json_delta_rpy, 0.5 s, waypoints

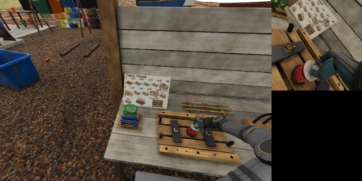R 505 -190 122, 0 0 -100, 97 25 0, 4, tips 13 27 104, 13 50 105, 5 37 53. Base. Camera 24 169 815, 75 10 -65, 13 -99 0

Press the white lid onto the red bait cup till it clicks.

{"arm": {"position": {"x": 0.4, "y": 1.1, "z": -12.2}, "rotation": {"roll": 1.1, "pitch": -0.4, "yaw": 0.0}, "grip": 0.00, "thumb": {"thumb_x": 2.9, "thumb_y": 24.7, "thumb_z": -10.7}, "index": {"index_x": 5.0, "index_y": -24.0, "index_z": -12.0}, "middle": {"middle_x": -0.1, "middle_y": 0.0, "middle_z": 0.6}}, "base": {"forward": 0.1, "left": -0.1, "turn_left": 0.0}}
